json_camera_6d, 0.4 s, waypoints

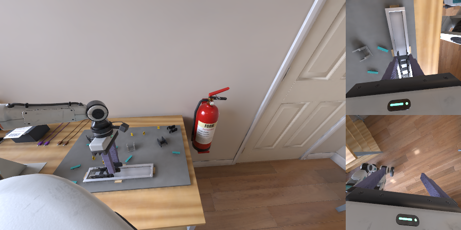R 463 243 118, 0 80 60, 85 32 -42, 128. L -253 219 527, 2 90 43, 8 42 -90, 39. Base. Head 31 37. Camera 559, 0 -80 -60
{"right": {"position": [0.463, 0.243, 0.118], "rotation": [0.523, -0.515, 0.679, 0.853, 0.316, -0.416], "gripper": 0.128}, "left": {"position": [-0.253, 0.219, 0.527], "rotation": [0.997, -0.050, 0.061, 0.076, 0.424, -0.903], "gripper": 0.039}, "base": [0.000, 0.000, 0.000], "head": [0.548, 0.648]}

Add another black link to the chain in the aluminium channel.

{"right": {"position": [0.463, 0.243, 0.118], "rotation": [0.523, -0.515, 0.679, 0.853, 0.316, -0.417], "gripper": 0.128}, "left": {"position": [-0.254, 0.221, 0.529], "rotation": [0.997, -0.046, 0.063, 0.076, 0.426, -0.902], "gripper": 0.030}, "base": [0.000, 0.000, 0.000], "head": [0.547, 0.648]}
